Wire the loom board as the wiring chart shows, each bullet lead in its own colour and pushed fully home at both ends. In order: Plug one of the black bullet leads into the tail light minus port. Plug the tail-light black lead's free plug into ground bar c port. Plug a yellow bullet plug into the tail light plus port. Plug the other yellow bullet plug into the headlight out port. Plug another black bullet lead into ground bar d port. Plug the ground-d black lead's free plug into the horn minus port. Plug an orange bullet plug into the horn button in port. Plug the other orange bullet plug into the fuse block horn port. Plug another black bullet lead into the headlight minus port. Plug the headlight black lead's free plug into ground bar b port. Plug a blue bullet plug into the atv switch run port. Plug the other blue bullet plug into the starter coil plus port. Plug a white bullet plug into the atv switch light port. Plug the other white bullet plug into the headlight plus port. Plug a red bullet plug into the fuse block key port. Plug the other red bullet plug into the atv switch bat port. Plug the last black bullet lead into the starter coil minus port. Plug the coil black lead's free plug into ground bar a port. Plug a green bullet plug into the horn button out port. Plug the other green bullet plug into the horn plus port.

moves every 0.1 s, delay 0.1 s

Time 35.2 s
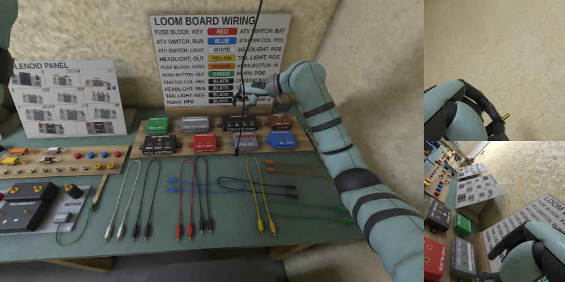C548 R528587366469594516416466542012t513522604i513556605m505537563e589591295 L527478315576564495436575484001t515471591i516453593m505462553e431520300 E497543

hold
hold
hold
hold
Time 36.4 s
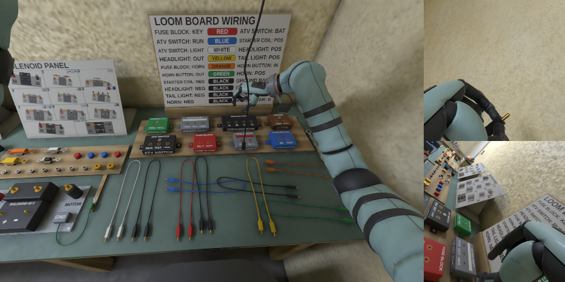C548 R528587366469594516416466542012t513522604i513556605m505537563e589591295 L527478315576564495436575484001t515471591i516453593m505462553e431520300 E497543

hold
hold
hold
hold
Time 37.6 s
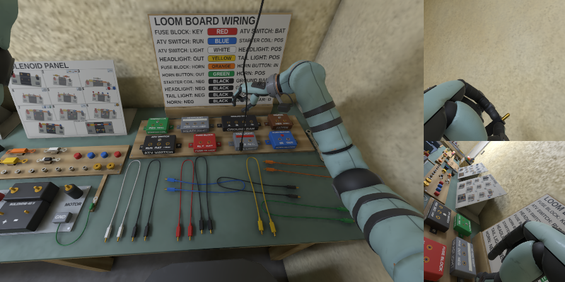C548 R528587366469594516416466542012t513522604i513556605m505537563e589591295 L527478315576564495436575484001t515471591i516453593m505462553e431520300 E497543

hold
hold
hold
hold
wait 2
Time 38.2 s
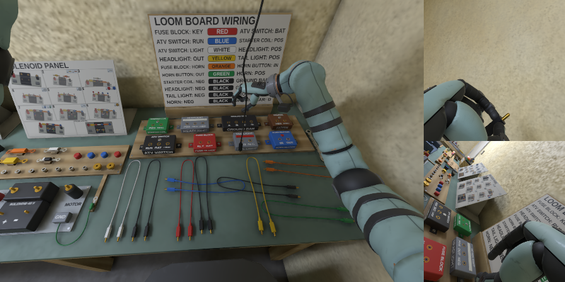C548 R528587366469594516416466542012t513522604i513556605m505537563e589591295 L527478315576564495436575484001t515471591i516453593m505462553e431520300 E497543

hold
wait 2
L495507492
L491516486
L488518484
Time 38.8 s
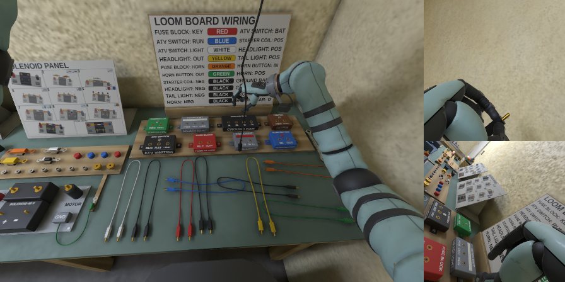C548 R527587366469594516416465542012t513522604i513556605m505537563e589591295 L526480314576564495436575484001t515471591i516453593m505462553e429521300 E497543

L488518484
L489519484
L490519484e480511496
L490518484
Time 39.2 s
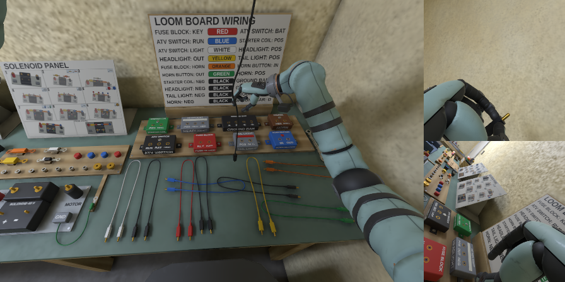C548 R528587366469594516416466542012t513522604i513556605m505537563e589591295 L522489308577564495436575484001t515471591i516453593m505462553e420527299 E497543

L491519485501501501500
L493525492505502505500
L496532499510503509500
L497539504512503511500
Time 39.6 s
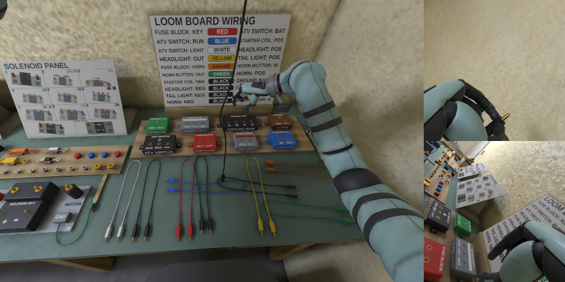C548 R528587366469594516416466542012t513522604i513556605m505537563e589591295 L518499303575566496434574487001t515471591i516453593m505462553e413532297 E497543

L495544507512503512500
L493546508511503511500
L493546509511503510500
L492546509510503510500
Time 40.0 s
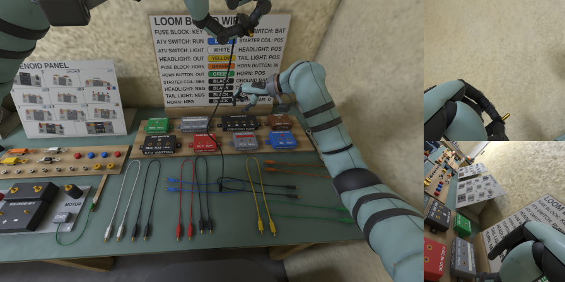C548 R527587366469594516416466542012t513522604i513556605m505537563e589591295 L515518306563577506423563502001t514471591i516453593m505462553e411541297 E497543

L492546510509503509500
L492546510509502509500
R500498499499499500500 L491546511509502509500
R497498496493496500500 L491546511509502508500
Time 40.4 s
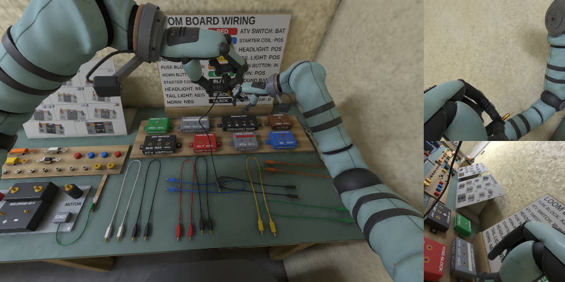C548 R528587366469594516416466542012t513522604i513556605m505537563e589591295 L512540312553583516415551514001t514471591i516453593m505462553e408551296 E497543

R493499493487492501500 L491546511509502508500
R488499488485491501500 L491546511509502509500
R483500483485490501500 L491547511509502509500
R480501478485490501500 L491546511510502508500
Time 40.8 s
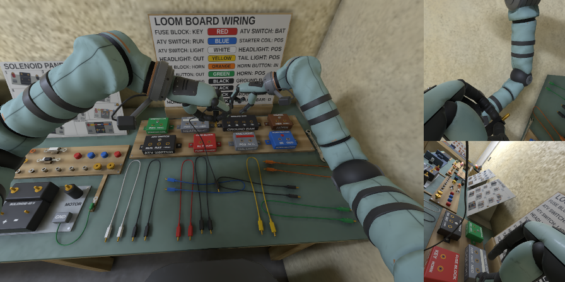C548 R525587362468595497413471539012t513522604i513556605m505537563e588586299 L507561317543587526410538523001t514471591i516453593m505462553e406562294 E497543

R477502474484490502500 L491546511510502509500
R475503472484490502500 L492546510510502510500
R474505471485490501500 L492546510510503510500
R475506471485490501500 L492546510511503510500
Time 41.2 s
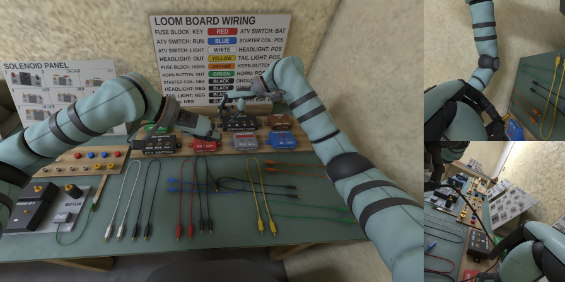C548 R515589351468590470408478531012t513522604i513556605m505537563e584584301 L503582323533587537407521531001t514471591i516453593m505462553e405571291 E497543

R477508472485490501500 L493545509512503510500
R480512474487492501500 L494542507510502508500
R484514477490494501500 L496536504506501506500
R491509486494497501500 L498520502
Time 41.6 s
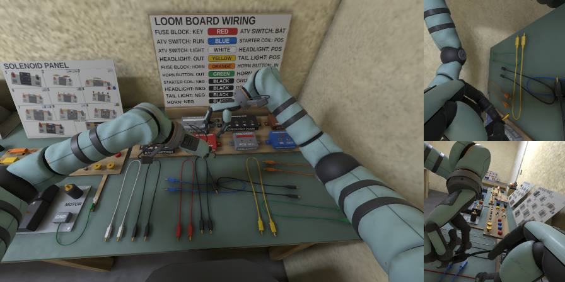C548 R505593338473581447404483522012t513522604i513556605m505537563e578586302 L500603328523584550407503537001t514471591i516453593m505462553e405580287 E497543

L500505500
hold
Ri500501500
hold
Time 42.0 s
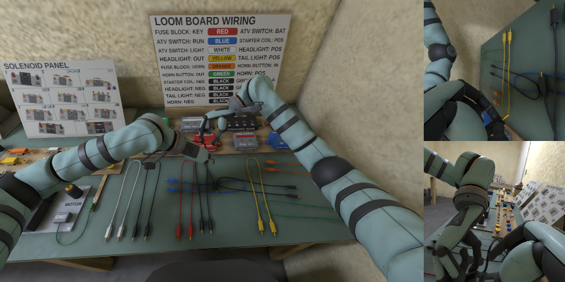C548 R502595335474578442404483521012t513522604i513556605m505537563e577588301 L499608329521583551407500538001t514471591i516453593m505462553e405583286 E497543

hold
hold
L501498500
hold
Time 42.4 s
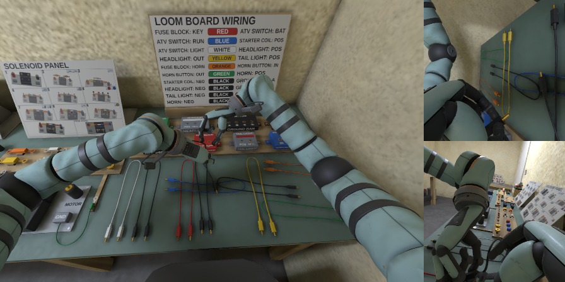C548 R502595335474578442404483521012t513522604i513557605m505537563e577588301 L499608329521583551407500538001t514471591i516453593m505462553e405583286 E497543

Ri499500501 L500498499
hold
hold
hold
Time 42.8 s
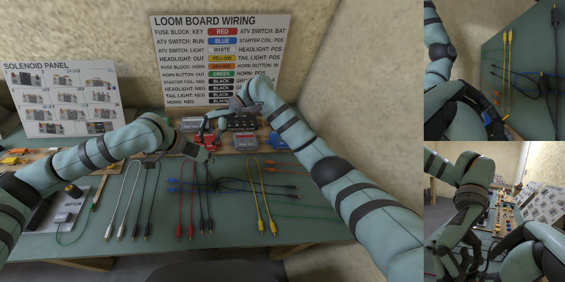C548 R502595335474578443404483521013t513522604i512557606m505537562e577588301 L499608329521583551407500538001t514471591i516453593m505462553e405582286 E497543

hold
Ri500500499
hold
hold
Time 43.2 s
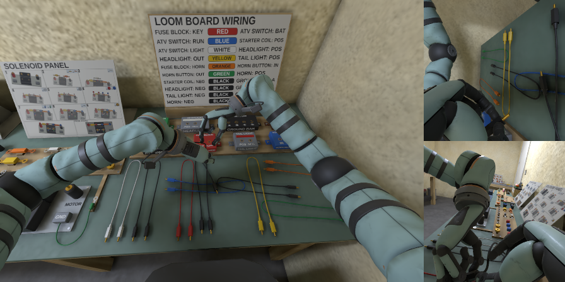C548 R502595335474578443404483521013t513522604i512557606m505537562e577588301 L499608329521583551407500538001t514471591i516453593m505462553e405582286 E497543

hold
Ri501500500
hold
hold
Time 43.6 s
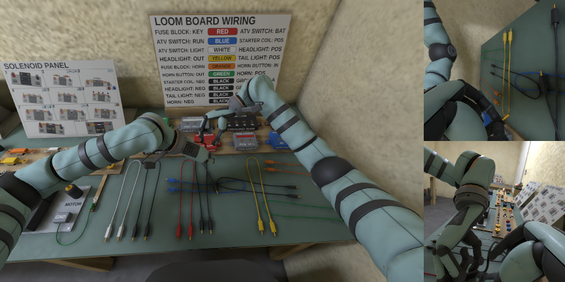C548 R502595335474578443404483521013t513522604i512557605m505537563e577588301 L499608329521583551407500538001t514471591i516453593m505462553e405582286 E497543

Ri500499500
hold
hold
hold
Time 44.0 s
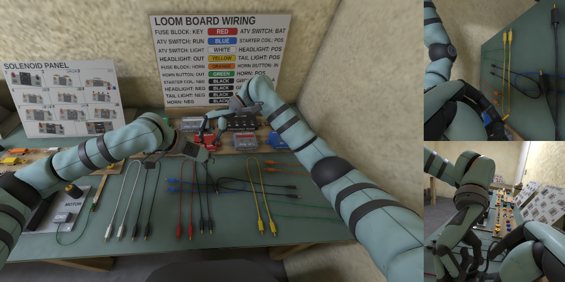C548 R502595335474578443404483521012t513522604i513556605m505537563e577588301 L499608329521583551407500538001t514471591i516453593m505462553e405582286 E497543

hold
hold
Ri499500500
hold
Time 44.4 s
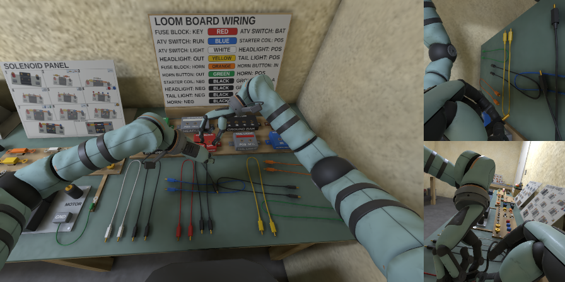C548 R502595335474578443404483521012t513522604i513556605m505537563e577588301 L499608329521583551407500538001t514471591i516453593m505462553e405582286 E497543

hold
hold
hold
hold
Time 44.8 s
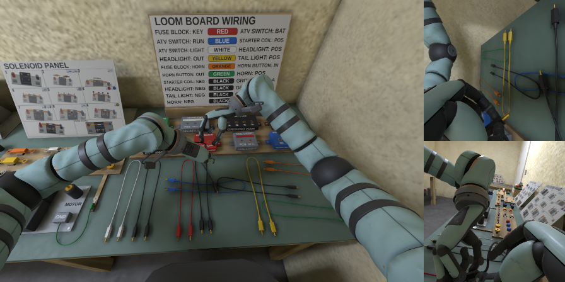C548 R502595335474578443404483521012t513522604i512557605m505537563e577588301 L499608329521583551407500538001t514471591i516453593m505462553e405582286 E497543

hold
hold
hold
hold
Ri501500500
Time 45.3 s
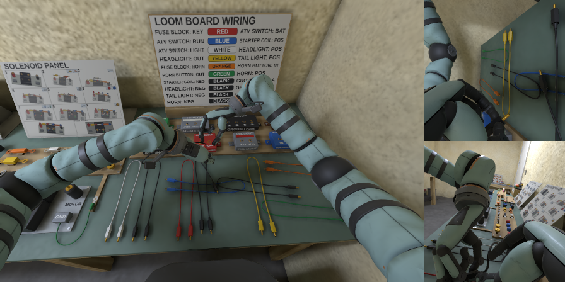C548 R502595335474578443404483521012t513522604i512557605m505537563e577588301 L499608329521583551407500538001t514471591i516453593m505462553e405582286 E497543

R500499498501497502500
R500500498503492506500
R499503498504489509500
R497506497505487510500
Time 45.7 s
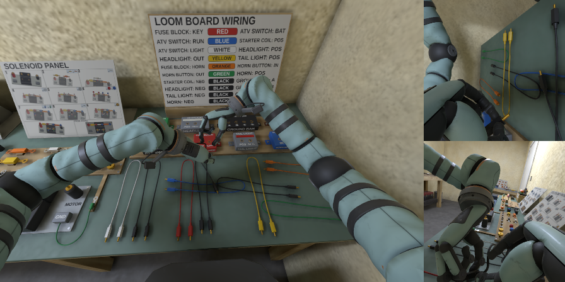C548 R502596335474578443404477513013t513522604i513557605m505537563e575588301 L499608329521583551407500538001t514471591i516453593m505462553e405582286 E497543

R497508496505488509500
R496511494503492506500i499500500
R496512493502496503500e490509496 Lt503479486i504520485
R496510492
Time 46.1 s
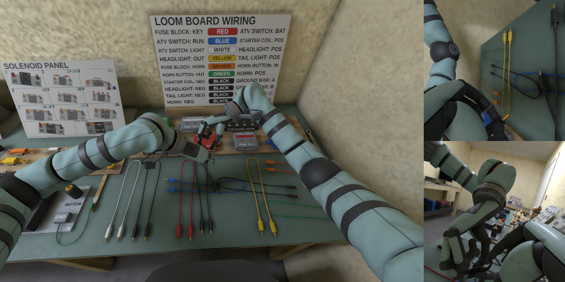C548 R501600334473578443406465497013t513522604i513557605m505537563e571590301 L499608329521583551407500538001t514471591i516453593m505462553e406582286 E497543

R497507493
R499503496500500500500
hold
hold
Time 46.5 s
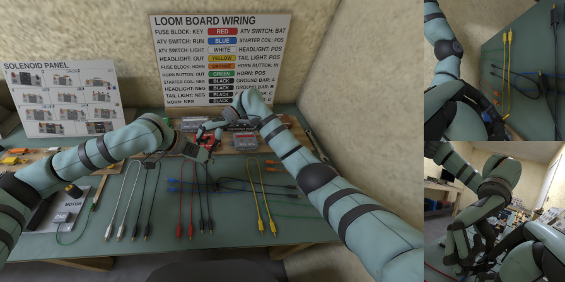C548 R500603332473578443407464496012t513522604i513556605m505537562e569593299 L499608329521583551407500537001t515471591i516453593m505462553e405583286 E497543

hold
R500501497t500505500i500496500
R500502496
R500502497
Rt500504500i501496500
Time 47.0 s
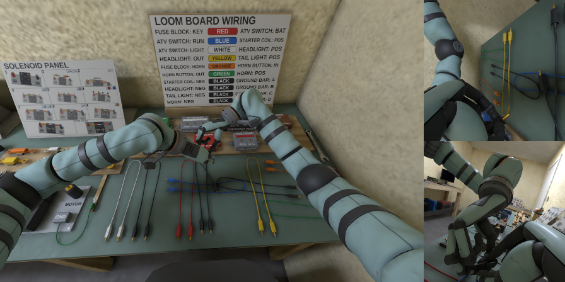C548 R500603332473578443407464496007t513525604i513553605m505537562e569594299 L499608329521583551407500537001t515471591i516453593m505462553e405583286 E497543

Rt500504500
Rt500504500i501496500
Rt500499500i500496500
Ri500496500
Ri500495500
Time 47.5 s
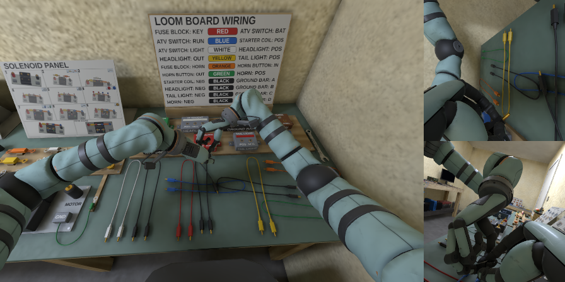C548 R500604332473578443407464496003t513528605i513550605m505537562e569594299 L499608329521583551407500537001t515471591i516453593m505462553e405583286 E497543

Ri501495500
Rt500504499i500497499
Rt500509498i501492497m500500499
Rt501514496i502488495m500500497
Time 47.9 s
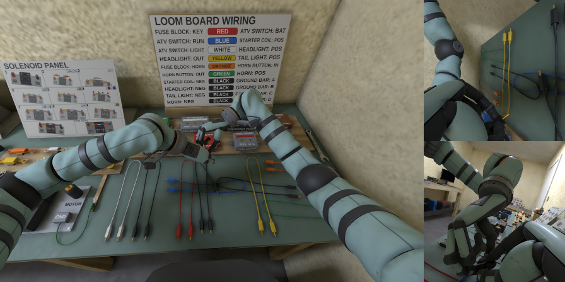C548 R499604332473578443407464496004t513526605i513548606m505537562e569594299 L500608329521583551407500538001t515471591i516453593m505462553e405583286 E497543

Rt501514496i502486495
Rm500500497
Rm500500497
Lt501485491i503514490m500500502
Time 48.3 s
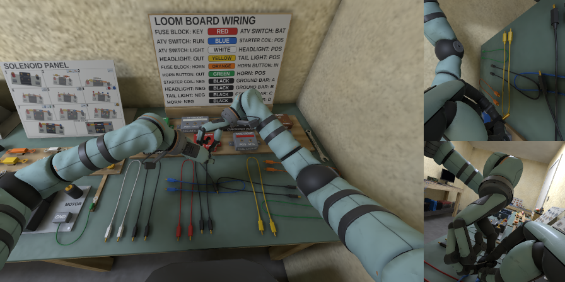C548 R499604332473578443407464496002t513528604i513548606m505537559e569594299 L500608329521583551407500538001t515471591i516453593m505462553e405582286 E497543

Rm500500497 Lt500496497i500501496m500500505
Lt499506499i499491498m500502507
Rm500500497 Lt499507500i499490499m500501504
Lt499509500i499490500m500500502
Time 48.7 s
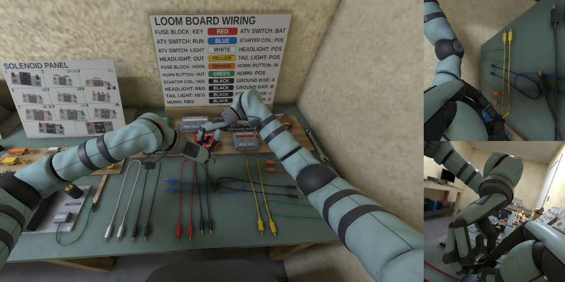C548 R500604332473578443407465496002t513528605i513548606m505537556e569594299 L499608329521583551407500538003t515472590i515449591m505464558e405582286 E497543

Rt501514496m500500498 Lt498508500i499495500m500500504
Rm500500498 Li500499500m500500504
Lt498505500
Rm500501498 Lt498503501
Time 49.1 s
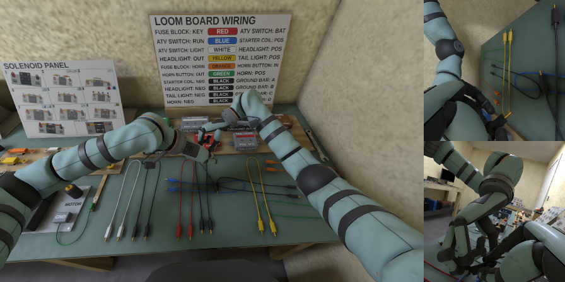C548 R500604332473578443407465496002t513528605i513549606m505537554e569594298 L499608329521583551407500537014t515480590i514442591m505464562e405582286 E497543

hold
Lt499501501
R501497499 L500498498t499500500
R504490502502500499500 L496497493t499499500
R508483507506501497500i503485495 L490494488
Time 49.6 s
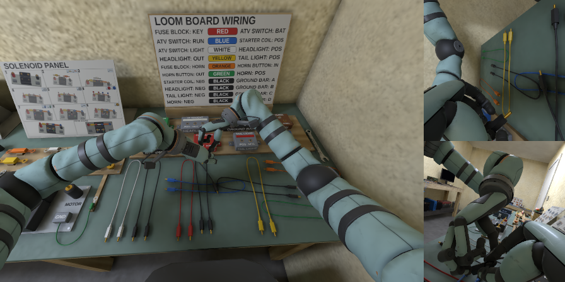C548 R500604332473578443407465497002t513528605i513549606m505538552e569594299 L499608329521583551407500537015t514481591i514443591m505464562e405582286 E497543

R514480512510501495500 L479489487t501498500
R521481516514502494500 L468485489t501498500
R527485519515502494500t501514495 L461483495
R531488522515502493500i501485494 L457481501500500500500
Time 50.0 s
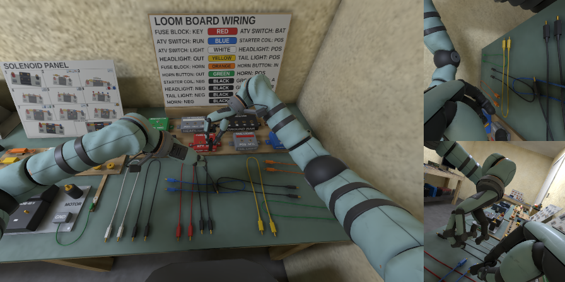C548 R506597338477587455404472494002t513528605i515548606m505538552e574588302 L490604324521583552407500537013t514479591i514443591m505464562e397579281 E497543

R535493524515503493500 L456480507
R537497524516503493500 L459482510
R537503523516502493500t501515495 L475488507
R536507522515502493500e509500497
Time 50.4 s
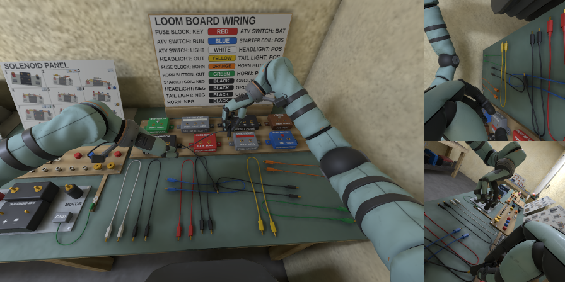C548 R521594349485596478402483493002t513528605i514548606m505538552e582582303 L472596327521583552407500538012t514478591i514443591m505464562e385570272 E497543

R535512520515502493500
R532517518515502493500
R527523515513502494500
R521527512511502495500
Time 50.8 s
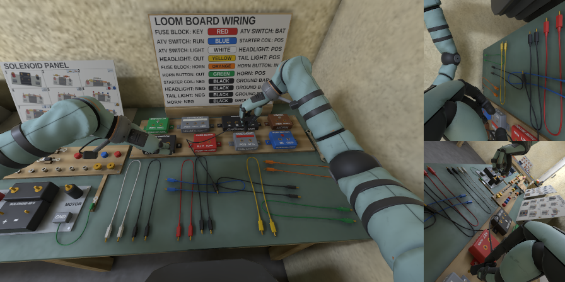C548 R536601359495600500400495493002t513528605i514547606m505538552e586584301 L470596328521583552407500537012t514478591i514443591m505464562e384569271 E497543

R513528508
R507525504
R503514500
R501503499
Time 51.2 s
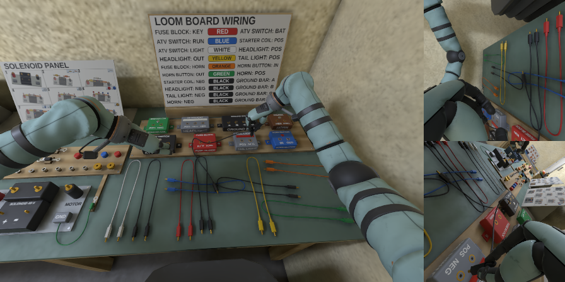C548 R543613364499600510400500495002t513528605i514547606m505538552e586589298 L470595328521583552407500537012t514478591i514443591m505464562e384569271 E497543

R500499499501500500500
hold
hold
hold
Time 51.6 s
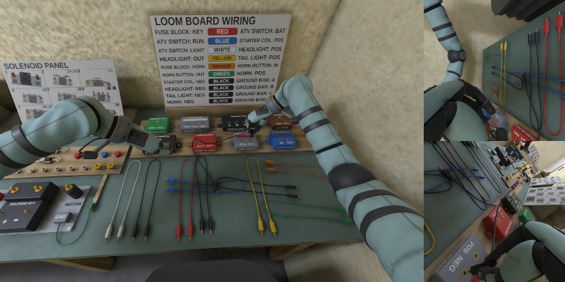C548 R543614364499599510400500494002t513528605i514547606m505538552e586590297 L470596328521583552407500537012t514478591i514443591m505464562e384569271 E497543

hold
R501498499
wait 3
R500501499
R500505499
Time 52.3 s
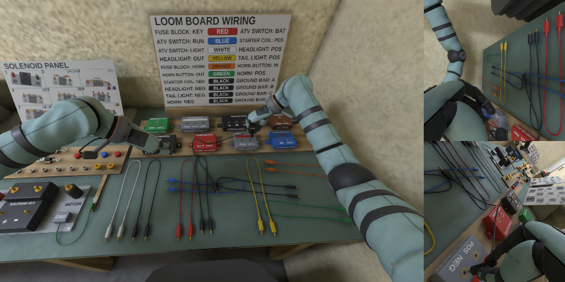C548 R543614364499599510400500495002t513528605i514547606m505538552e586590297 L470596328521583552407500537012t514478591i514443591m505464562e384569271 E497543

R500505499
R500503499
R500503499
R500503499
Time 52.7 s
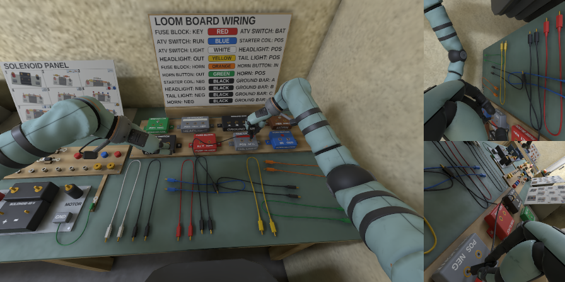C548 R543616364499599510400500495002t513528605i514547606m505538552e586591297 L470596328521583552407500537012t514478591i514443591m505464562e384569271 E497543

R501503499
R501504499
hold
hold
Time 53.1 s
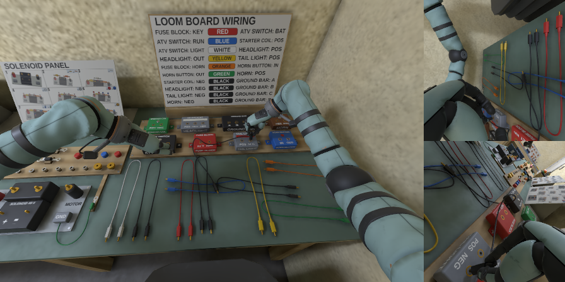C548 R543618365499599511400500494002t513528605i513547606m505538552e586592297 L470596328521583552407500537012t514478591i514443591m505464562e384569271 E497543

hold
hold
hold
hold
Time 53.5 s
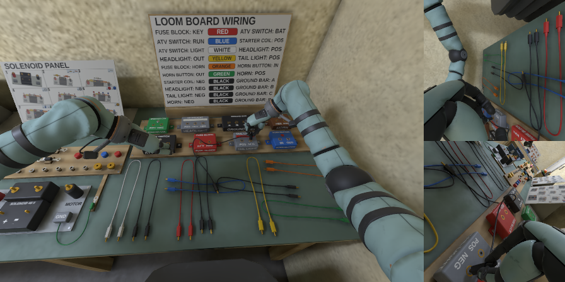C548 R543618365499599511400500495002t513528605i513547606m505538552e586592297 L470596328521583552407500537012t514478591i514443591m505464562e384569271 E497543

hold
hold
hold
hold
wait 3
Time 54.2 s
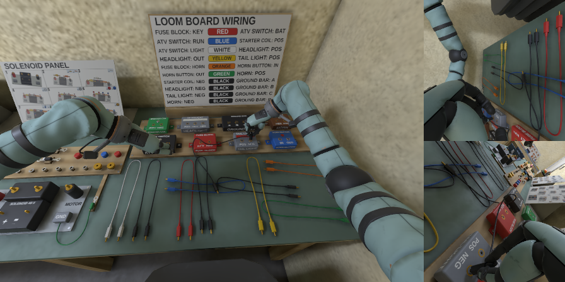C548 R543618365499599510400500495002t513528605i513547606m505538552e586592297 L470596328521583552407500537012t514478591i514443591m505464562e384569271 E497543

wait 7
R501504498t501518494i503483493m500500501
R502507498t502527488i505474486
R502510498t504533484i507469482
R502512499
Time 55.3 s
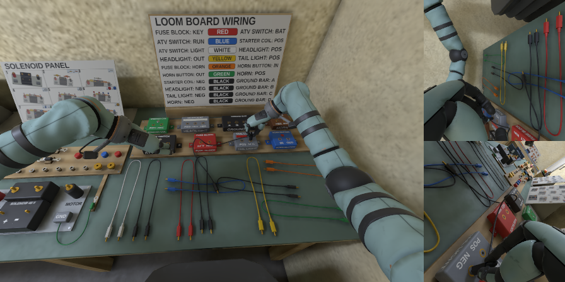C548 R543619365499599511400499494001t513528605i514547606m505538553e586592297 L470596328521583552407500537012t514478591i514443591m505464562e384569272 E497543

R503511500
R502507500t504533483
R501502499i507470482
R501497499m500500499
